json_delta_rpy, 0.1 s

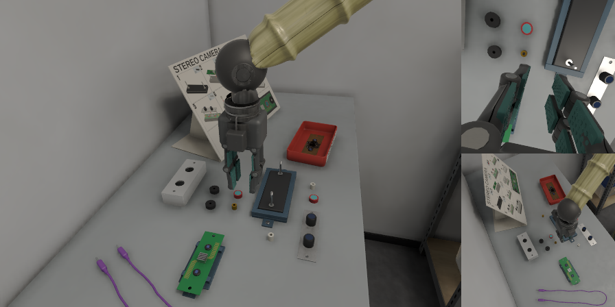R 825 -23 115, 0 -1 -100, -99 -12 0, 32. Camera 609 433 498, 40 -74 -54, -89 -45 -5

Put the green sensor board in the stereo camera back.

{"arm": {"position": {"x": 4.6, "y": 27.0, "z": 0.4}, "rotation": {"roll": -0.1, "pitch": -0.1, "yaw": 0.4}}}
